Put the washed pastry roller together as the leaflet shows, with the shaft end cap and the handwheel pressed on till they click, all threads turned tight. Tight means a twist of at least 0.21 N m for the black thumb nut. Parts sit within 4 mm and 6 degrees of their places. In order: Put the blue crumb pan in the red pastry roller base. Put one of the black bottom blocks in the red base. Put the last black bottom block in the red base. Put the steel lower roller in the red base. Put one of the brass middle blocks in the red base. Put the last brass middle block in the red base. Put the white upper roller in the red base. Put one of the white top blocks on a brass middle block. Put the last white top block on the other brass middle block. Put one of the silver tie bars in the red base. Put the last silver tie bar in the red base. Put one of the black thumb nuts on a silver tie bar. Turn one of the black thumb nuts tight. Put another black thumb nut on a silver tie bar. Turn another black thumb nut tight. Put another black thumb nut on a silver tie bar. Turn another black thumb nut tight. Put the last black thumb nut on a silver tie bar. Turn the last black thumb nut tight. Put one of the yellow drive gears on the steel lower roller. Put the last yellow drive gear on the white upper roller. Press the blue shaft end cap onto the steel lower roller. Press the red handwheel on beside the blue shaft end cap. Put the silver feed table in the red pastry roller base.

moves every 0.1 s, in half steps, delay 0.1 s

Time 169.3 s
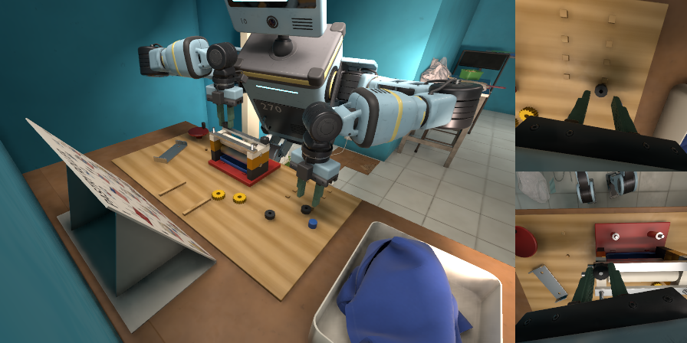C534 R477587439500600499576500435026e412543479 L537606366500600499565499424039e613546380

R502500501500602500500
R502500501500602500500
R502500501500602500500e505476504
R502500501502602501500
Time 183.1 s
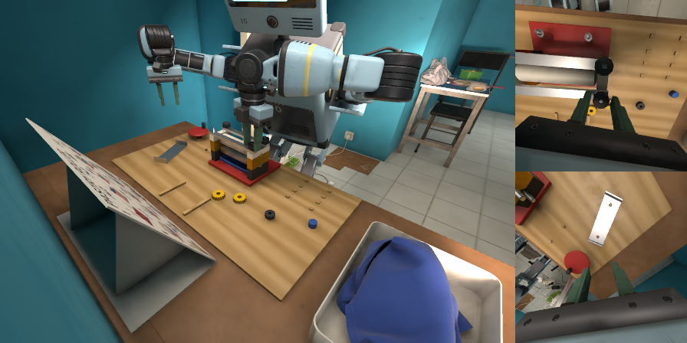C534 R423578468500600500406500467039e399547537 L500585400500600499571500430035e575532380

L500500500500394500500e501480507
L500500500500396500500
L500500500500394500500
L500500500500394500500e500474511
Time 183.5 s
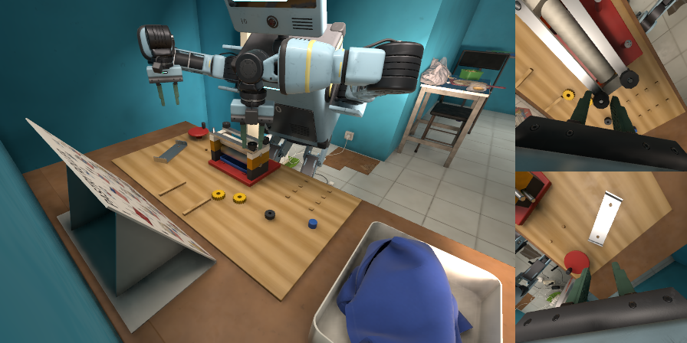C534 R423578468500600500406500467039e399547537 L500586400499600499600501502035e575528382

L500500500501394498500
L500498500500402500500
L500500500500440500500
L500500500500480500500
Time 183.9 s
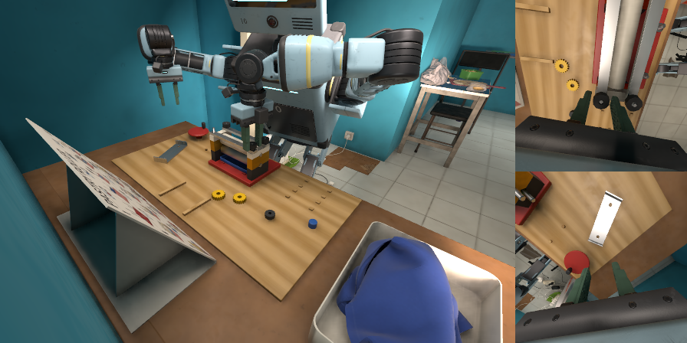C534 R423578468500600500406500467039e399547537 L500585400499600498565502576035e575523384

hold
L500500500500500500500
hold
L502500501500502500481
L500500500500506500500
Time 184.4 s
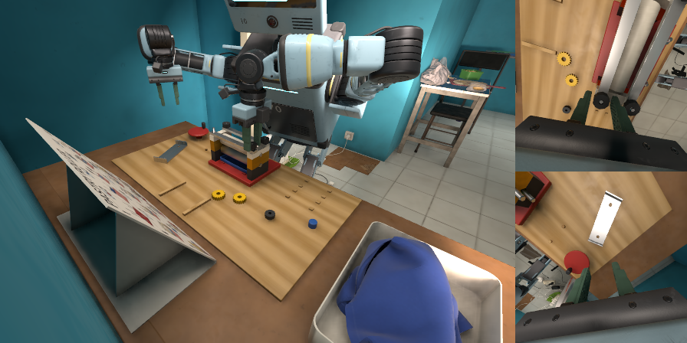C534 R423578468500600500406500467039e399547537 L500585400500600498562501579035e575523384

L500500500500518500500
L500500500500552500500
L500500500500586500500e501514494
L500500500500602500500
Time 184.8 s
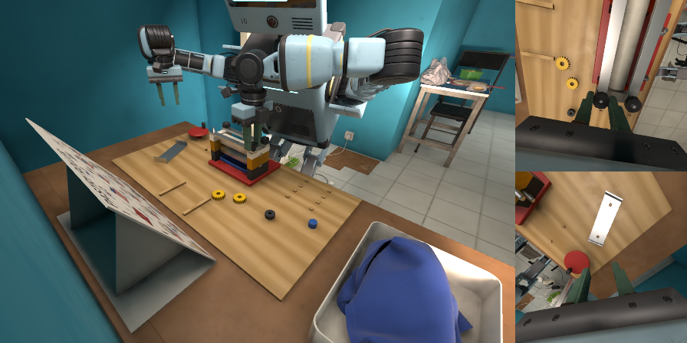C534 R423578468500600500406500467039e399547537 L500585400500600498576501565027e575524384

L500500500500604500500
L500500500500604500500
L500500500500604500500
L500500500500604500500e498516495
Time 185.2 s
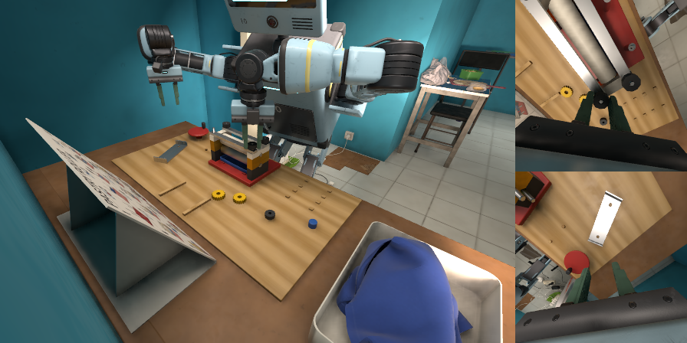C534 R423578468500600500406500467039e399547537 L500586400500600499598500482027e575530381

L500500500500604500500
L500500500500604500500
L500500500500604500500
L500500500500604500500e500514496
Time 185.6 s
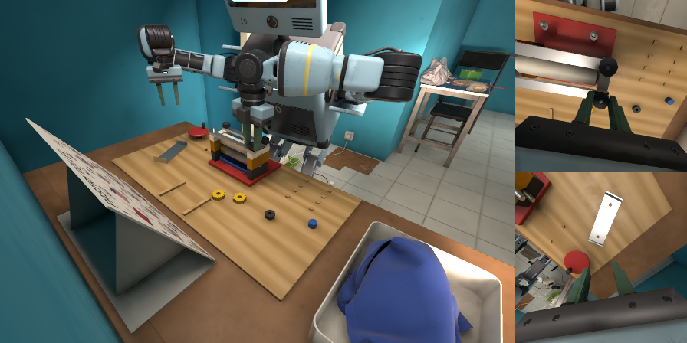C534 R423578468500600500406500467039e399547537 L500586400500600499556499417027e575534380

L500500500500606500500
L500500500500606500500
L500500500500604500500
L500500500500604500500e502512496
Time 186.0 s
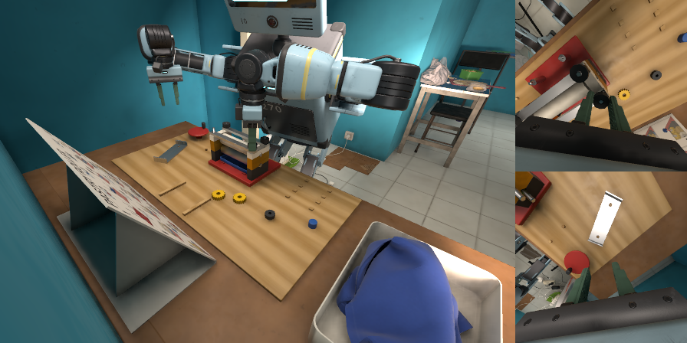C534 R423578468500600500406500467039e399547537 L500586400500600499480499402027e574538379

L500500500500604500500
L500500500500604500500
L500500500500604500500
L500500500500604500500e501508498
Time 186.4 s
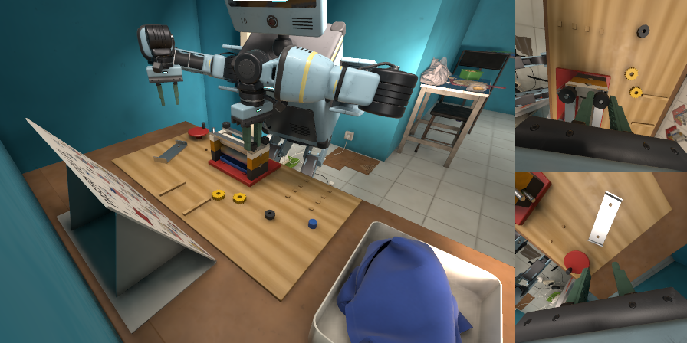C534 R423578468500600500406500467039e399547537 L500586400500600499422500438027e573541378

L500500500500606500500
L500500500500606500500
L500500500500604500500
L500500500500604500500
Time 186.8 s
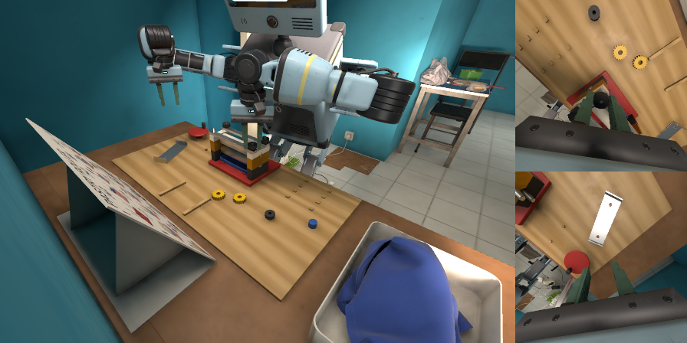C534 R423578468500600500406500467039e399547537 L500586400500600499403501523027e573544378

L500500500500604500500e498508499
L500500500500604500500
L500500500500604500500
L500500500500604500500
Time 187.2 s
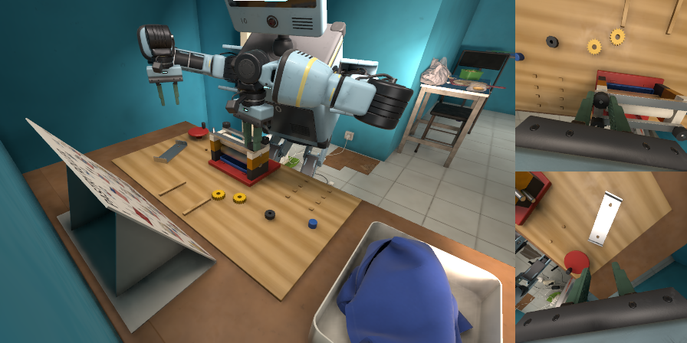C534 R423578468500600500406500467039e399547537 L500586400500600498448501585027e572547378

L500500500500598500500
L500500500500560500500e503502499
L500500500500522500500
hold
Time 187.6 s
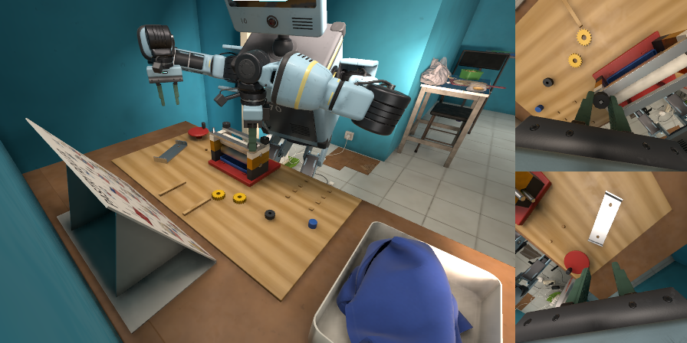C534 R423578468500600500406500467039e399547537 L500586400500600498502502600027e572548377

hold
L500500500500454500510
L500500500500410500508
L500500500500394500500
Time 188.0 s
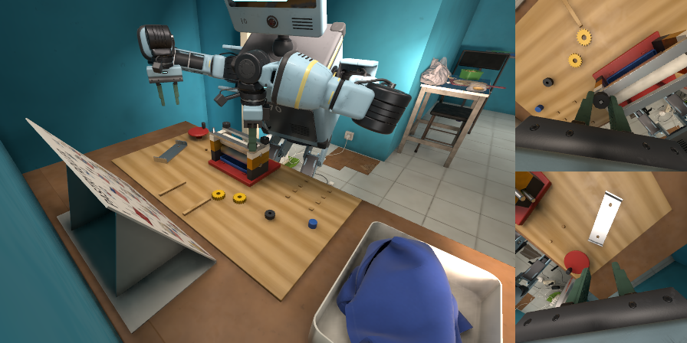C534 R423578468500600500406500467039e399547537 L500586400500600498479502598034e572547378

L500500500500394500500e504482502
L500500500500394500500
L500498500500394500500
L500498500500394500500
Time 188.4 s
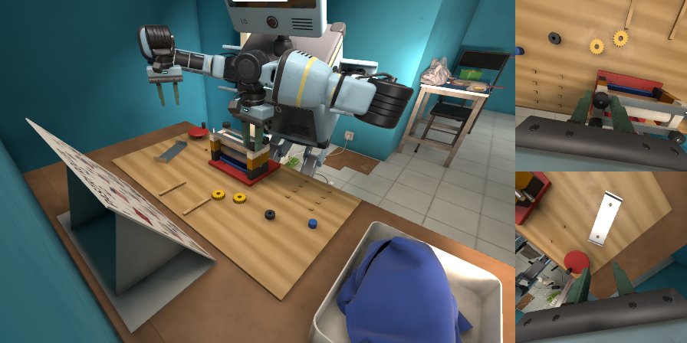C534 R423578468500600500406500467039e399547537 L500586400501600499415501553035e573544378

L500500500500394500500
L500502500500394500500e506484502
L500500500500396500500
L500498500500396500500
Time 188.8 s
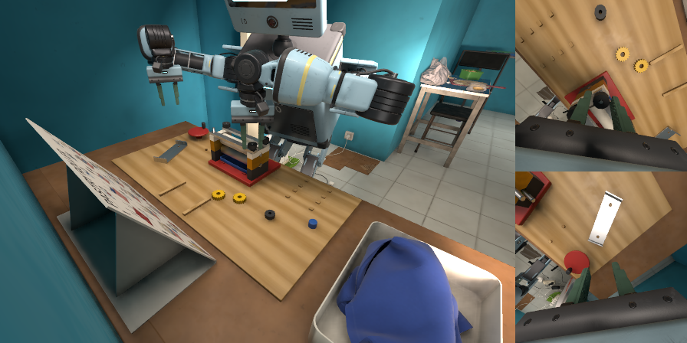C534 R423578468500600500406500467039e399547537 L500586400501600499401501484035e573542378

L500500500500394500500
L500500500499394502500e507480503
L500500500499394502500
L500500500500396500500
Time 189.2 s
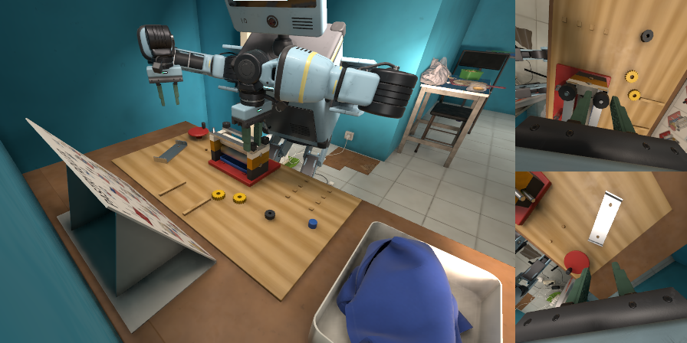C534 R423578468500600500406500467039e399547537 L500586400500600499443499418035e574539379

L500500500500394500500
L500500500500394500500e502480505
L500500500500394500500
L500498500500396500500
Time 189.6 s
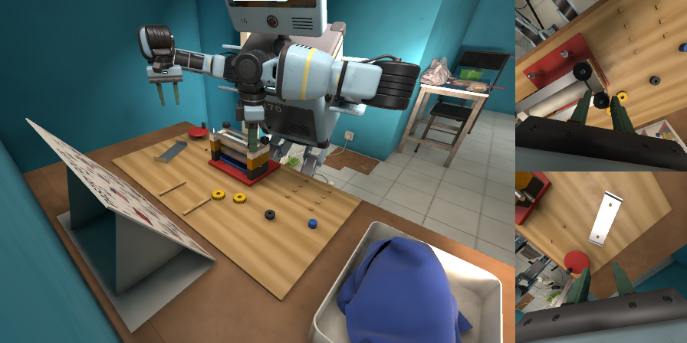C534 R423578468500600500406500467039e399547537 L500586400500600499530499405035e575534380

L500500500500396500500
L500500500500394500500e501478507
L500500500500394500500
L500500500500394500500
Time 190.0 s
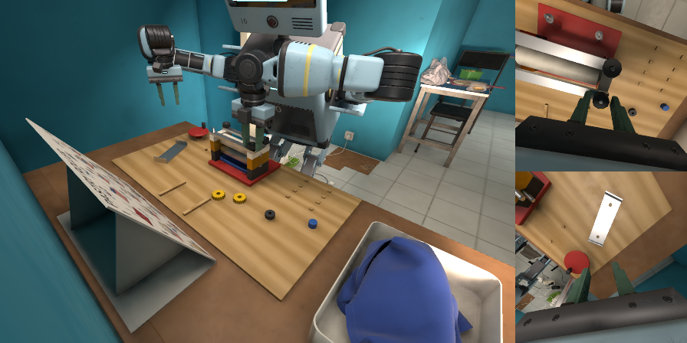C534 R423578468500600500406500467039e399547537 L500586400500600499590500455035e575530381

L500500500500396500500
L500500500500394500500e500476509
L500500500500394500500
L500500500500394500500
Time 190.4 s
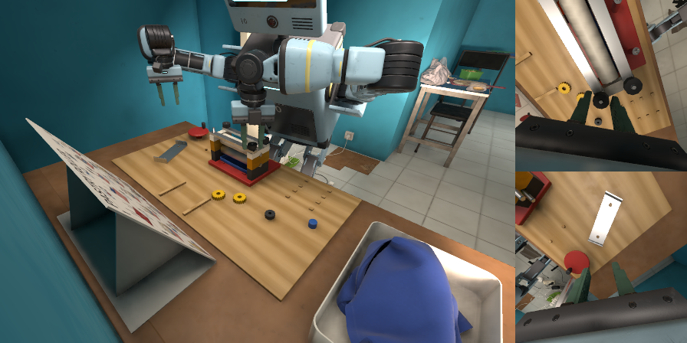C534 R423578468500600500406500467039e399547537 L500586400500600499597501524035e575527382

L500500500500402500500
L500500500500440500500e500482509
hold
hold
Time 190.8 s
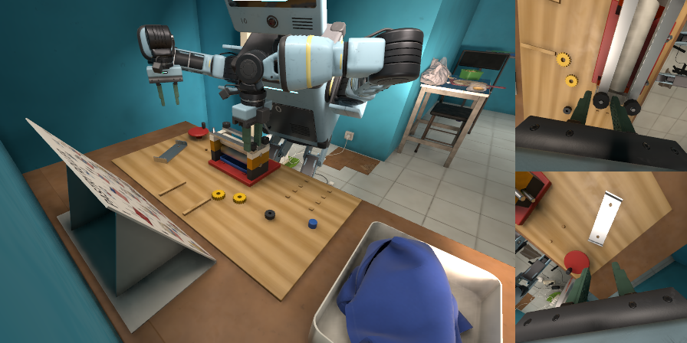C534 R423578468500600500406500467039e399548537 L500586400500600498561502579035e575523384

hold
L500500500500506500481
L500500500500518500500
L500500500500552500500
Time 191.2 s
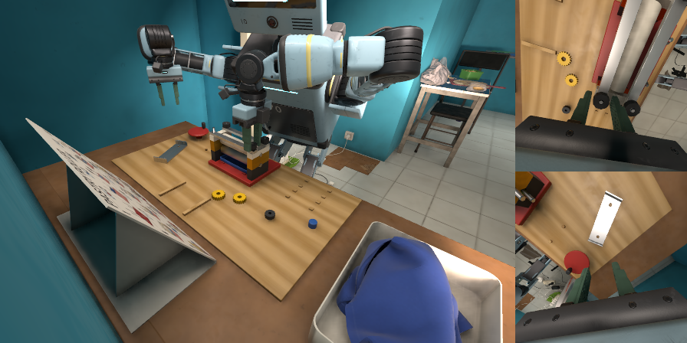C534 R423578468500600500406500467039e399547537 L500586400500600498564502577027e575523384

L500500500500586500500
L500500500500602500500
L500500500500604500500e501518492
L500500500500604500500
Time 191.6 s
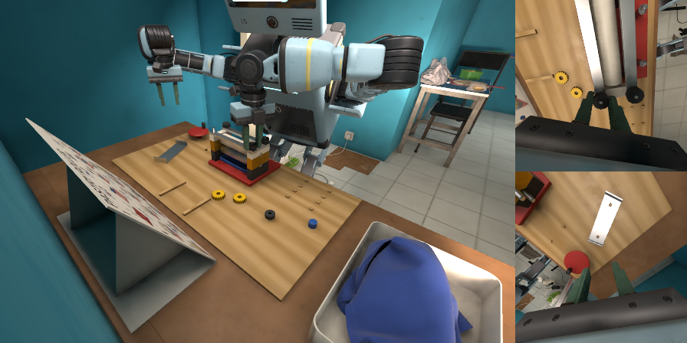C534 R423578468500600500406500467039e399547537 L500586400499600499597501523027e575528382

L500500500500604500500
L500500500500604500500
L500500500500606500500
L500500500500606500500e497512497
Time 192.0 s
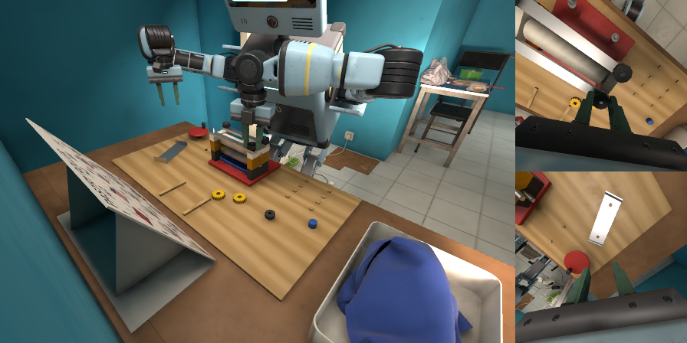C534 R423578468500600500406500467039e399547537 L500586400500600499584500447027e575533380

L500500500500604500500
L500500500500604500500
L500500500500604500500
L500500500500604500500
